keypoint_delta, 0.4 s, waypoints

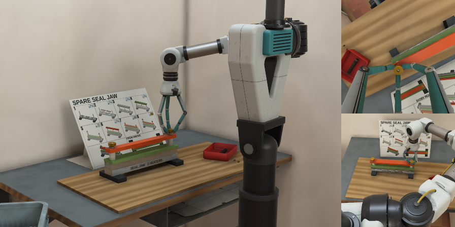R 0 524 2047, 0 100 0, -96 0 28, 24, tips 0 -18 198, 16 9 199, -16 9 199. Base. Camera 674, 0 22 98, 100 0 0

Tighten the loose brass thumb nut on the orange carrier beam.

R500499500469501485531501514t500512496i480489493m518490493 B500500500
